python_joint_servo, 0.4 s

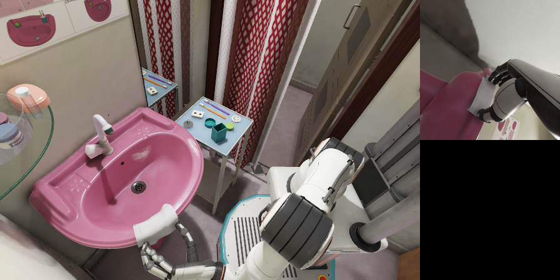R joints -45 62 120 103 -117 -52, 566 117 765, 56 -82 9, 83 56 1, 96, tips 21 8 176, 30 125 178, 6 125 178, -18 126 173, -39 129 154. Torso joints 460. Base. Camera 478 379 1572, -8 -65 -75, -100 4 7
arm.servo_j([-0.791, 1.091, 2.088, 1.803, -2.044, -0.899])
arm.gripper.move(0.096)
arm.move_thumb(0.021, 0.008, 0.176)
arm.move_index(0.030, 0.125, 0.178)
arm.move_middle(0.006, 0.125, 0.178)
arm.move_ring(-0.018, 0.126, 0.173)
arm.move_little(-0.039, 0.129, 0.154)
torso.move(0.460)
base.move(0.000, 0.000, 0.000)

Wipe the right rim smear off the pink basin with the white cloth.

arm.servo_j([-0.784, 1.092, 2.087, 1.796, -2.045, -0.898])
arm.move_thumb(0.022, 0.008, 0.176)
arm.move_little(-0.039, 0.129, 0.155)
